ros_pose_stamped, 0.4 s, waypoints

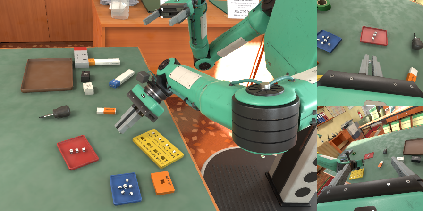R 547 -104 265, 66 70 -27, 64 -72 -28, 110. L 652 201 56, 66 36 -66, 47 -88 0, 9. Camera 633 820 568, -10 -82 -57, -99 6 10
right_pose: {position: {x: 0.5472, y: -0.1042, z: 0.2646}, orientation: {x: -0.772, y: -0.205, z: -0.513, w: 0.316}}
right_gripper: {position: 0.1100}
left_pose: {position: {x: 0.6518, y: 0.2013, z: 0.0564}, orientation: {x: -0.883, y: -0.222, z: -0.400, w: 0.102}}
left_gripper: {position: 0.0090}

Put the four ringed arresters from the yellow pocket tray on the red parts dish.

right_pose: {position: {x: 0.5467, y: -0.1040, z: 0.2643}, orientation: {x: -0.771, y: -0.206, z: -0.513, w: 0.316}}
left_pose: {position: {x: 0.7385, y: 0.2176, z: 0.0516}, orientation: {x: -0.891, y: -0.128, z: -0.430, w: 0.061}}
left_gripper: {position: 0.0063}
